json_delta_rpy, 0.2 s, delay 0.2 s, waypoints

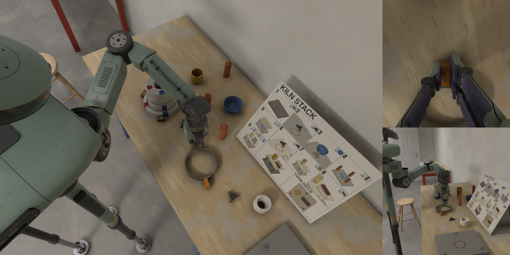R 520 -210 841, 0 -1 -100, 80 -60 0, 13. Base. Camera 121 -485 1788, 41 30 -86, 62 -79 1

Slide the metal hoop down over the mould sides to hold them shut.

{"arm": {"position": {"x": 0.0, "y": 0.0, "z": 4.1}, "rotation": {"roll": 0.5, "pitch": -0.1, "yaw": -0.5}, "grip": 0.00}, "base": {"forward": 0.2, "left": 0.2, "turn_left": 0.0}}
